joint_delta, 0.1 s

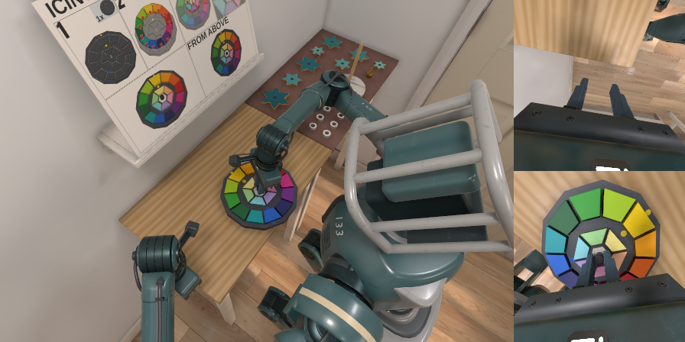R joints 91 22 -80 114 -89 93 -147, 367 -11 48, 6 10 -99, 85 -52 0, 17. L joints 93 76 -71 123 103 -107 -42, 346 321 98, 1 -1 -100, -100 2 -1, 41. Torso joints 244. Base. Camera 123 359 819, 31 -45 -84, -80 -59 2

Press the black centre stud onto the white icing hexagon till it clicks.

R494501495502492495500494 L500500500499500500500500
